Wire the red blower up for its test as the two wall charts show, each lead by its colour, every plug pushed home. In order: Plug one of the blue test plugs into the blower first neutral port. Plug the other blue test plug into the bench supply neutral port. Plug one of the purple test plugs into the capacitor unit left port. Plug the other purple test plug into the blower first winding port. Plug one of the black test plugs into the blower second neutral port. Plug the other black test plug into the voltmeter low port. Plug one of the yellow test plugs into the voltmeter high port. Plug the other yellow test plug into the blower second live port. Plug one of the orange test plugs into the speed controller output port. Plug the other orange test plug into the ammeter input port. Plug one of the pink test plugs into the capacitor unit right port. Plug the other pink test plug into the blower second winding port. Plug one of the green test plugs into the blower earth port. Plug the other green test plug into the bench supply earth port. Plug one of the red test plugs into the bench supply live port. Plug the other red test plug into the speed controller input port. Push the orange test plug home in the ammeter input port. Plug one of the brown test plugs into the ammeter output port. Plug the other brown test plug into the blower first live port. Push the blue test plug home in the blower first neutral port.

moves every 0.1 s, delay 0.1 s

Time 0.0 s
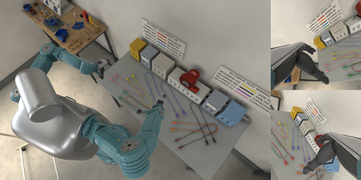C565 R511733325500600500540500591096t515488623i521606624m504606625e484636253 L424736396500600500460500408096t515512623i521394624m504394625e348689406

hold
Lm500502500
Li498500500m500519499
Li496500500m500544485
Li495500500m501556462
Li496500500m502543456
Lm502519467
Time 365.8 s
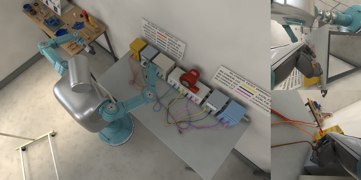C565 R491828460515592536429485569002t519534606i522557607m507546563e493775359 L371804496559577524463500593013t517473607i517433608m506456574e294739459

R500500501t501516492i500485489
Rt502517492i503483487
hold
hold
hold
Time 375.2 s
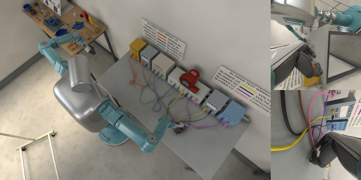C565 R557838303524576440593499537006t517533606i517565608m507543574e494753276 L371804497559577524463500593013t517473607i517433608m506456574e294739459

hold
hold
hold
Rt500501500
Rt500501500
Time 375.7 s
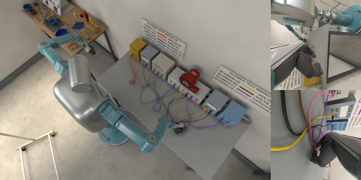C565 R557838303524576440593499537003t517536606i517565608m507543574e494753276 L371804497559577524463500593013t517473607i517433608m506456574e294739459

Rt500497500i500499500
Rt501501498i501495498m500500499
Rt501508495i502489495m500500497
Rt502515492i503484492
Rt502514492i503485492m500500497
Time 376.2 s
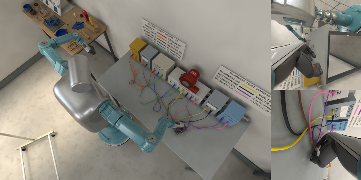C565 R557839303524576440593499537001t518536605i518563607m507543573e494753276 L371804497559577524463500593013t517473607i517433608m506456574e294739459

Rm500500497
Rm500500497
Rm500500497
Rt501513492i503484492m500500497
hold
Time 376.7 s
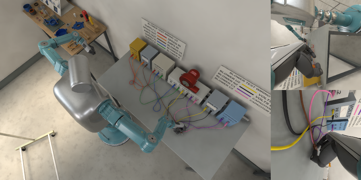C565 R557838303524576440593500537000t519538605i518562607m507543568e494753276 L371804497559577524463500593013t517473607i517433608m506456574e294739459

R498502499t501514492m500500497
R498495499
R497487499
R494478498500497500500i503484491m500501498
R489476497500495500500
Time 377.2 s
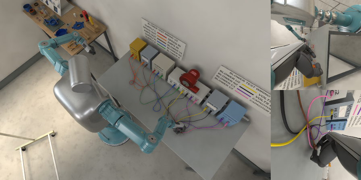C565 R556835303524576440593500537000t519538605i518562608m507543565e493750276 L371804496559577524463500593013t517473607i517433608m506456574e294739459

R486479496500494500500
R487485496500495500500
R492492498t502515491i499484490m500501499
R497497499
hold
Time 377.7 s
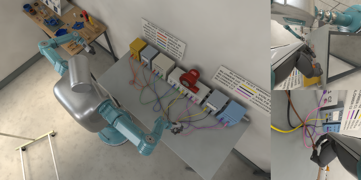C565 R551827301529576442590500544001t518538606i519561608m507545563e491737272 L371804497559577524463500593013t517473607i517433608m506456574e294739459

hold
hold
hold
hold
Rt501516489
R499500502500499500500
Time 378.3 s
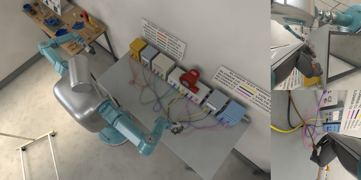C565 R551827301529576442590500544001t519537606i518561608m507545562e491737272 L371804497559577524463500593013t517473607i517433608m506456574e294739459

R497497511500495500500e499501499
R494493521500491500500e498501498
R491488534500487500500
R488486544500483500500
R486485552500479501500
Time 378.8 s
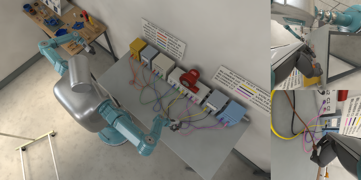C565 R548824309535576446584500554001t519537606i518561608m507545562e491737272 L371804496559577524463500593013t517473607i517433608m506456574e294739459

R485485556500476501500
R484488554500474502500
R484491551499473502500
R484495548498472502500
R485497545498472502500
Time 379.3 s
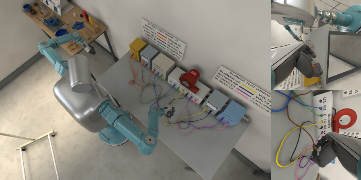C565 R540817338553577464553502585001t519537606i518561608m507545562e492740273 L371804497559577524463500593013t517473607i517433608m506456574e294739459

R486499543498472502500t500516489
R486500541498472501500
R487502539497472501500
R489502538496472501500
R490502537496472501500
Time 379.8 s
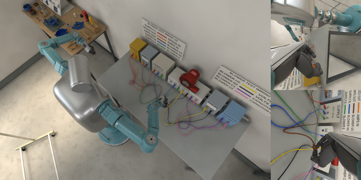C565 R532817361563577490505508600001t517537606i518561608m507545562e494747276 L371804497559577524463500593013t517473607i517433608m506456574e294739459

R491501536496472501500
R493502535496472501500
R496503534496472500500
R499505533495472500500
R503506533494472500500
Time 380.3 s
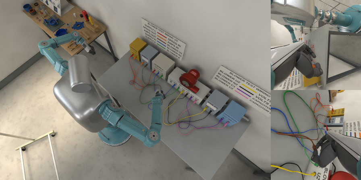C565 R527818382560578518452516586001t516538606i518561608m507545562e499760288 L371804497559577524463500593013t517473607i517433608m506456574e294739459

R511510537495475499500
R518515539496479499500
R522517535498488499500
R523515529
R520510521
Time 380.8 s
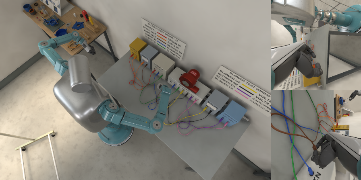C565 R533824400551580532426522564001t516538606i518561608m507545562e503769306 L371804497559577524463500593013t517473607i517433608m506456574e294739459

R516505515500500499500
R510502508
hold
hold
hold
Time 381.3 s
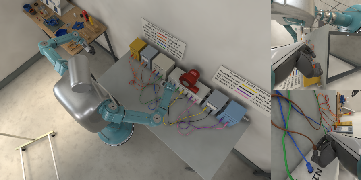C565 R540827407552579532426522564001t516538606i518562608m507545562e504772316 L371804497559577524463500593013t517473607i517433608m506456574e294739459

hold
R503498499499504501500
R506496500498507502500
R508497504
R509499508
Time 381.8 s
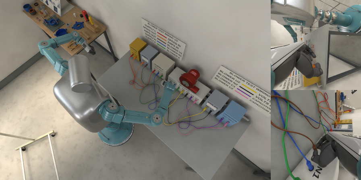C565 R541826407552580528429522567001t516538606i518562608m507545562e504772317 L371804497559577524463500593013t517473607i517433608m506456574e294739459

R509499508
R507499506499499500500
R504500503
hold
R502500502
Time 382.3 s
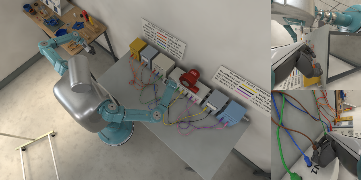C565 R544826410552581527429523567001t516538606i518562608m507545562e504772322 L371804496559577524463500593013t517473607i517433608m506456574e294739459

hold
hold
hold
hold
hold
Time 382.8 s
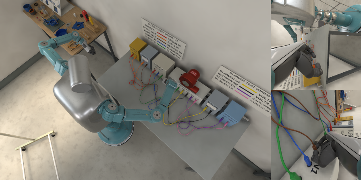C565 R545826410552581527429523567001t516538605i518561608m507545562e504772322 L371804496559577524463500593013t517473607i517433608m506456574e294739459

hold
Rt501515490i503483490
R502500501
R505499504500499500500
R508499507500498500500
R510498509500498500500
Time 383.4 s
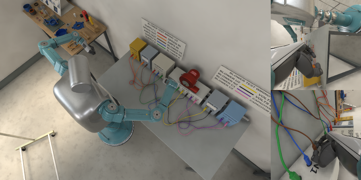C565 R545826411551581528428523566000t516538605i520562608m507545562e504772324 L371804496559577524463500593013t517473607i517433608m506456574e294739459

R510498509
hold
R506499504
Rt503514492
hold
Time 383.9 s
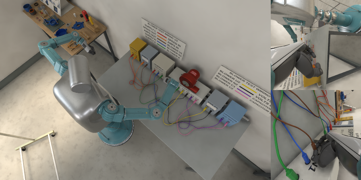C565 R546826412551581528427523565000t517538604i519562608m506545562e504772327 L371804496559577524463500593013t517473607i517433608m506456574e294739459

Rt503513493i502485491
R503499502t501506497i500493496
R500500499t499500500i498500500
R494502494500501500500t499499500i495502500e501498488
R488503489502501498500t499498501i498502500e500498476
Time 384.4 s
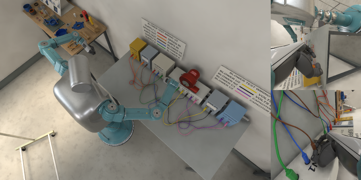C565 R546826412551581529427523565000t517538605i520562608m506545562e504772326 L371804497559577524463500593013t517473607i517433608m506456574e294739459

R484503485503502497500t500497500i500503500
R483503485504501497500t500497500i499503500
R488502491t500497500i499501500m500499502
Rt501496501m500499506
Rt501496501i499499499m500500507
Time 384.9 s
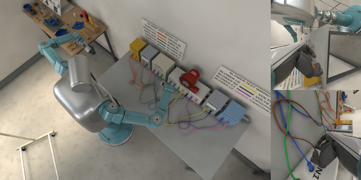C565 R540827406555577532429523567006t517534605i519565609m507545563e504771314 L371804496559577524463500593013t517473607i517433608m506456574e294739459

Rm500500506
Rm500500506
Ri499500500
Rm500499504
Rt500499500
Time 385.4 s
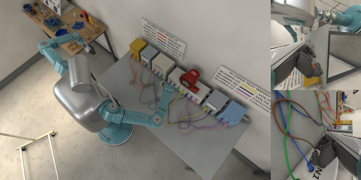C565 R540827406555577532429523567008t518531606i518564608m507544573e504771314 L371804497559577524463500593013t517473607i517433608m506456574e294739459

hold
Rt500504500i500496500
Ri501495500
Ri501495500
Ri501495500
Rt500501500i500497500
Rt500501501
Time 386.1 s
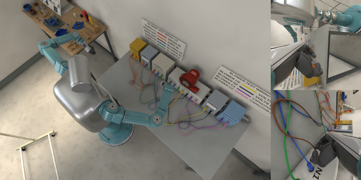C565 R540827406555577532429523567001t518535606i519558608m507543574e504771314 L371804497559577524463500593013t517473607i517433608m506456574e294739459

Rt500502501
Rt500500499i500497499
R500500500501501500500t500499500i500499500
R502501501t500500499i500499499
R504501502501500499500t500501500i500501500
R504500503t500502500
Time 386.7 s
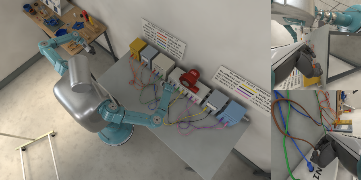C565 R540827407555577532430522568000t517535606i519556607m507543574e504772314 L371804497559577524463500593013t517473607i517433608m506456574e294739459

R505498504t500500501
R506496505t500501500i500498500m500500499
R508496506t500503499i501496499m500500497
R509497507t500505497i501495498
R510497508m500500497
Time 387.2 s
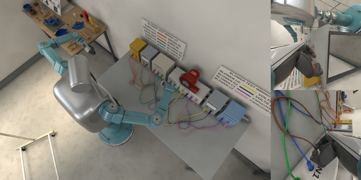C565 R541827407555577532429523567000t519536606i519556606m507543573e504772315 L371804496559577524463500593013t517473607i517433608m506456574e294739459

Rt499505498i500495499m500500497
Rt499506498i500494499m500500497
R509497505t499507497i500494498m500500497
Rt499506497m500500497
R508497504i501494498m500500497
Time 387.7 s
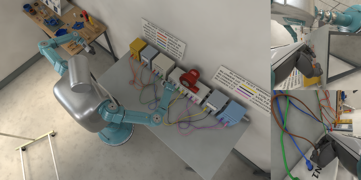C565 R542827408555577532429523567000t519537605i519556606m507543568e504772316 L371804496559577524463500593013t517473607i517433608m506456574e294739459

Rt499506498m500500497
R507497504
R503498501t499503499i500498500m500500501
R499500499t498496502i499504501m500500505
R498500499500500500500t498491501i498510501m499500509
Rt498492500i498510501m499500506
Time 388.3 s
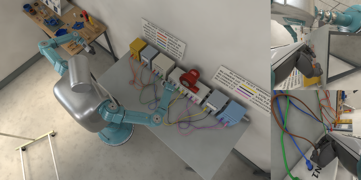C565 R541827408556576533430523567000t519536606i519558607m507543568e504772315 L371804497559577524463500593013t517473607i517433608m506456574e294739459

Rt499492501m500501505
Rt500497500
R497496498m500500501
R493489495
R492481490
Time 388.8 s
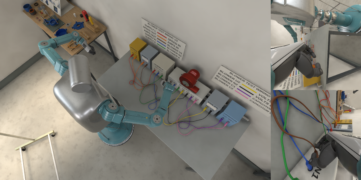C565 R541826408555577532429523567013t517527607i517567608m506544574e504772315 L371804497559577524463500593013t517473607i517433608m506456574e294739459

R495477486501500501500
R507480484506500506500
R520487484511500511500
R524493487510500510500
R519496490505500505500
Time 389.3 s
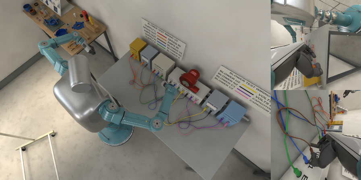C565 R544817400548578540428509569012t517527606i517567608m506543574e504768307 L371804496559577524463500593013t517473607i517433608m506456574e294739459

R510498495502501501500
hold
R501500500500500500500
hold
hold
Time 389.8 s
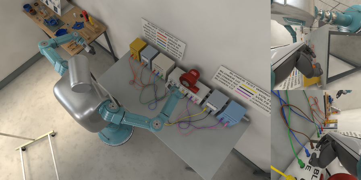C565 R547816399546578542428505569012t517527606i517567608m506543574e504769307 L371804496559577524463500593013t517473607i517433608m506456574e294739459

R500508500t500501500i500499500
R500516500t500504499i501497499m500500499
R500521500t500502500i500498500m500500501
R500521501499500500500t500503499i500497499m500501500
R500518501t501505498i501495498m500500497
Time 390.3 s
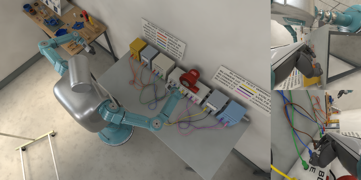C565 R548822399546578542428505569009t518530606i518565607m506543574e503772309 L371804497559577524463500593013t517473607i517433608m506456574e294739459

R500513500t500499500i500499500m500501500
R500507500t500502499i500497499m500500499
Rt499497501i499502501m500500502
R500500500
Rt500498501
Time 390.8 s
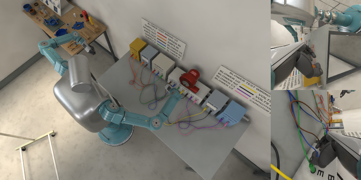C565 R547827399546579541428505569006t518532605i518562607m506544573e502774310 L371804497559577524463500593013t517473607i517433608m506456574e294739459

hold
hold
Rt500504500i500496500
hold
Rt500504500i500495500
Rt500503500i500495500
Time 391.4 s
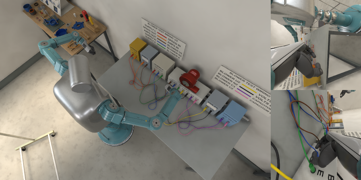C565 R547827399546579541428506569004t517533606i518561608m506544574e502774310 L371804497559577524463500593013t517473607i517433608m506456574e294739459

hold
Rt500502500i500498500
Rt500502500
Rt500499499i500498499
Rt501502498i501495498m500500498
Rt500499500i500499500m500500501
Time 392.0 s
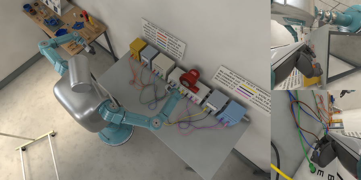C565 R548827399546579541428506569000t518536605i519556607m506543574e502774310 L371804497559577524463500593013t517473607i517433608m506456574e294739459

R501500501t500502499i500498499m500500499
R502500503t500500501i500502501m500500501
R503500504i500502501
R505499504i499503502m500500501
R508498504
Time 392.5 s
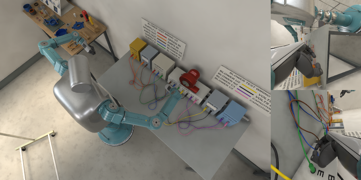C565 R548827400545579541428506569000t518537606i519554606m506543574e502774311 L371804496559577524463500593013t517473607i517433608m506456574e294739459

R509497504501500500500i499504503
R510497505
R511497507i499505505
R511497507i498505506
Ri498505505
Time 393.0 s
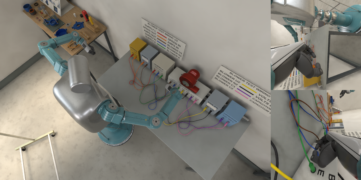C565 R548827400544579542427505568000t518537606i519555604m506543574e502774313 L370804496560577524463500593013t517473607i517433608m506456574e294739459

Rt500503499i499502503m500500499
Rt500505498i499500502m500500497
Rt501506497i500498501
R511496506m500500497
R509496505t500504499i499500503m500500498
R504498501500500500500t499498501i498505504m500499500e502496499
R499500499t498490501i497514505m500500502e501496495
R499501499t498485501i497517504
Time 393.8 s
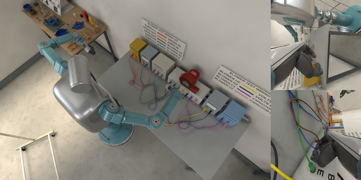C565 R548827400545579542427505568000t518538606i519555604m506543571e503773312 L371804496559577524463500593013t517473607i517433608m506456574e294739459

R498499499t499486501i497517503m500500502
R494492495i499508501m500500502
R490485490t500494500i499505500
R483478484t500497500i500502500
R475475476501500500500t500499500i500499500
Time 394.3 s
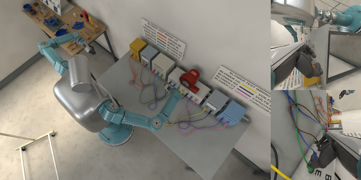C565 R546824398545579542427505568021t517522607i516573608m506543574e503771307 L371804497559577524463500593013t517473607i517433608m506456574e294739459

R467475467502500500500i500499500
R461477461503499501500
R458480458503499501500
R459482459503499501500
R463483464503500501500
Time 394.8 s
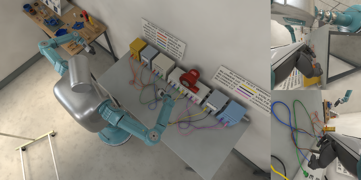C565 R529812380545578544427503568022t517521607i517573607m506543574e497755282 L371804496559577524463500593013t517473607i517433608m506456574e294739459

R470486470
R477490476501500500500e483464484
R484493483501499500500e486479488
R492496491e493490495
hold
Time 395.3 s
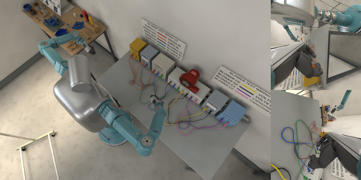C565 R514805364544576547427501568022t517521607i517573607m506543574e488731270 L371804496559577524463500593013t517473607i517433608m506456574e294739459

R500500500
hold
hold
hold
hold
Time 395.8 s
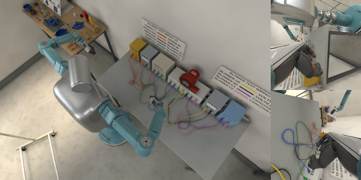C565 R514805364544577547427500568022t517521607i517573607m506543574e488731270 L371804496559577524463500593013t517473607i517433608m506456574e294739459

hold
hold
hold
hold
hold
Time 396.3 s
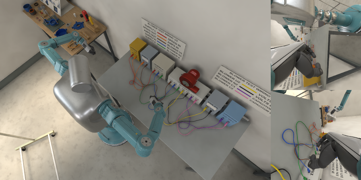C565 R514805364544577547427500568022t517521607i517573607m506543574e488731270 L371804497559577524463500593013t517473607i517433608m506456574e294739459

done
